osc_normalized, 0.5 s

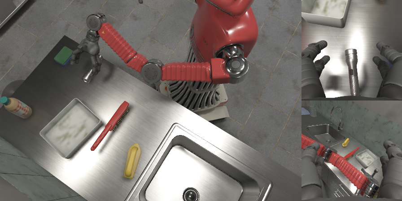R 447 -65 1353, 18 95 -25, 94 -9 33, 126, tips 18 -74 147, 18 74 147, -18 74 147, -18 -74 147. L 693 24 1021, 49 51 -71, 72 -70 -1, 101, tips 18 58 146, 18 -58 146, -18 -58 146, -18 58 147. Camera 487 614 2107, -7 -31 -95, -98 21 0

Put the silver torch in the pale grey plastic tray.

[0.000, 0.000, 0.000, 0.000, 0.000, 0.000, -1.00, 0.000, 0.000, 0.000, 0.000, 0.000, 0.000, 0.000, 0.000, 0.000, 0.000, 0.000, 0.000, 0.059, 0.059, -0.339, -0.003, -0.012, 0.000, -0.13, 0.000, -0.090, 0.002, 0.000, 0.109, 0.001, 0.000, 0.109, 0.001, 0.000, -0.105, 0.000]
